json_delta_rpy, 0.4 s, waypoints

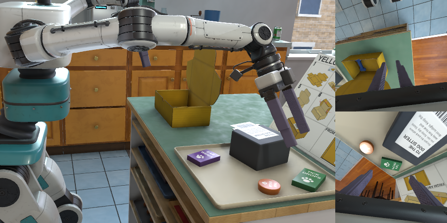R 694 -480 117, 36 -40 -84, 72 70 -2, 114. L 423 176 155, 25 -23 -94, -1 97 -24, 30. Base. Camera 187 -1207 433, 22 92 -32, 97 -22 6

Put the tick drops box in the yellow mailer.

{"right": {"position": {"x": 29.8, "y": -37.7, "z": -2.3}, "rotation": {"roll": -1.8, "pitch": -3.3, "yaw": -4.9}}, "left": {"position": {"x": -0.1, "y": 0.0, "z": 0.0}, "rotation": {"roll": -0.1, "pitch": 0.0, "yaw": 0.0}}}
